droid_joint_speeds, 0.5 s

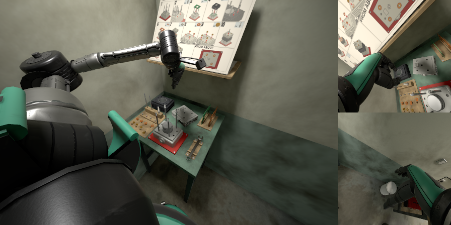R joints -3 78 48 114 84 -98 15, 378 -440 403, 0 0 -100, 100 0 0, 96, tips 15 -12 123, 21 106 124, 4 106 125, -13 107 122, -28 104 102. L joints 136 84 -122 125 57 -85 56, 450 391 296, 1 25 -97, -93 -34 -10, 11, tips 15 -26 124, 16 -61 125, 6 -43 74, -10 -40 65, -22 -39 59. Torso joints 316. Base. Head 45 39. Camera 86 60 553, 51 54 -66, 70 -71 -4

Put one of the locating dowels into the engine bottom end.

[0.00, 0.00, 0.00, 0.00, 0.00, 0.00, 0.00, 0.00, 0.000, 0.000, 0.000, 0.000, 0.000, 0.000, 0.000, 0.000, 0.000, 0.000, 0.000, 0.000, 0.000, 0.000, 0.000, -0.30, 0.86, -0.07, 0.25, -0.62, 0.79, -0.77, 0.90, -0.002, -0.001, 0.001, -0.003, -0.013, 0.002, 0.000, -0.001, 0.007, 0.000, -0.001, 0.006, 0.001, 0.000, 0.006, 0.000, 0.000, 0.000, 0.000, 0.00, 0.00]
